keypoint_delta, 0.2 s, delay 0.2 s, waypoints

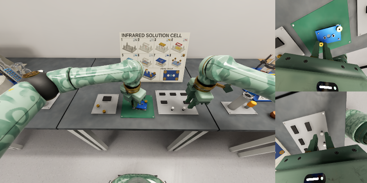R 254 392 265, 0 100 1, -1 1 -100, 24. L -20 416 278, 1 100 0, 80 -1 -60, 13. Base. Head 1 49. Camera 460, 0 75 66, 100 0 0

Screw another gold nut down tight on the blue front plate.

R502500502497501498496500498 L500501500507499495493499505 B500500500
